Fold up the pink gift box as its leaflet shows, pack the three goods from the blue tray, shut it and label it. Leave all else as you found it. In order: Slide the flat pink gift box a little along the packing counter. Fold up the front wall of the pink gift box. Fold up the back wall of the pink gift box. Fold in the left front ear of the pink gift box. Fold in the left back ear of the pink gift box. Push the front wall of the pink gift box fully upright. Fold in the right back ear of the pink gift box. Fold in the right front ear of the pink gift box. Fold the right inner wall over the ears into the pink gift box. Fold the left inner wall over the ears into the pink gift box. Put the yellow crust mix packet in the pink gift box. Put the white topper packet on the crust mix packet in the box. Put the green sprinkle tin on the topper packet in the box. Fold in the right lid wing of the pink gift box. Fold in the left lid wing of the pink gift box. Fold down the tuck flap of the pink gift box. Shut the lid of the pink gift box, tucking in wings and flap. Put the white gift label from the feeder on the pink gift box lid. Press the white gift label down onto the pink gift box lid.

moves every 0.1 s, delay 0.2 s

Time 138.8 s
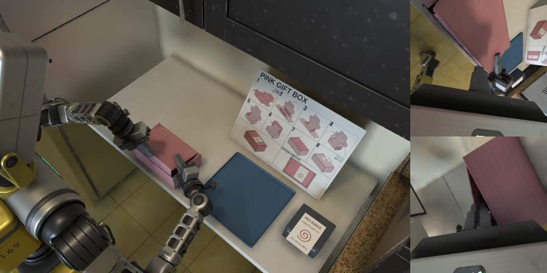C553 R480754414457513590483596478007e465753304 L461743409549587491587451502000e376727442

L507516509
L504512504
hold
L500500500
hold
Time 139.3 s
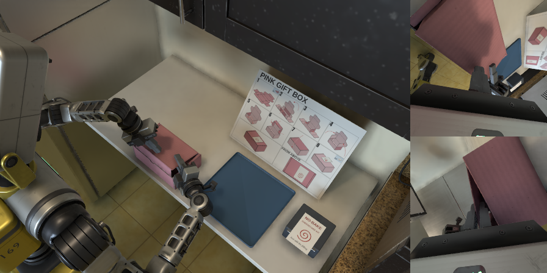C553 R480754414457513590483596478007e465753304 L466747416549587491587451502000e376728442

R500501500500500501515
R501500500
R500501500
R500500500
R501499498
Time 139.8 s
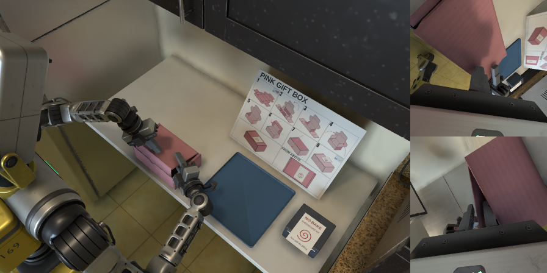C553 R480753414457512590482596478021e465753304 L466747416549587491587451502000e376728442

R506497488
R513495476
R515494471
R513493470500502500512 L500503499
R503493468500513497500 L498514497
